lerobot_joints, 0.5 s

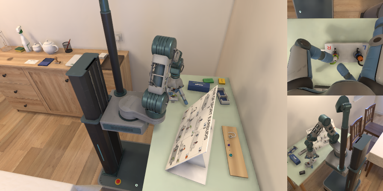R joints 19 -93 15 126 0 39 29, 300 248 31, 0 1 -100, 70 71 0, 20, tips 0 -20 127, 124 0 138, 0 20 127, -124 0 138. Torso joints 576. Base. Camera 319 -704 864, -18 73 -66, 98 20 -5
{"j1.pos": 18.6, "j2.pos": -92.9, "j3.pos": 14.8, "j4.pos": 125.9, "j5.pos": -0.4, "j6.pos": 39.1, "j7.pos": 29.3, "grip.pos": 13, "thumb_x.pos": 0.0, "thumb_y.pos": -19.6, "thumb_z.pos": 127.3, "index_x.pos": 124.0, "index_y.pos": 0.0, "index_z.pos": 137.9, "middle_x.pos": 0.0, "middle_y.pos": 19.6, "middle_z.pos": 127.5, "ring_x.pos": -123.9, "ring_y.pos": 0.0, "ring_z.pos": 138.3, "t1.pos": 575.7, "forward.pos": 0.0, "left.pos": 0.0, "turn_left.pos": 0.0}

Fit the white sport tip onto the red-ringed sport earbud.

{"j1.pos": 19.2, "j2.pos": -95.0, "j3.pos": 10.1, "j4.pos": 127.1, "j5.pos": 1.3, "j6.pos": 40.4, "j7.pos": 29.6, "grip.pos": 33, "thumb_x.pos": 0.0, "thumb_y.pos": -39.6, "thumb_z.pos": 143.3, "index_x.pos": 124.8, "index_y.pos": 0.0, "index_z.pos": 137.9, "middle_x.pos": 0.0, "middle_y.pos": 41.6, "middle_z.pos": 148.5, "ring_x.pos": -123.8, "ring_y.pos": 0.0, "ring_z.pos": 138.5, "t1.pos": 575.7, "forward.pos": 0.1, "left.pos": 0.0, "turn_left.pos": 0.0}
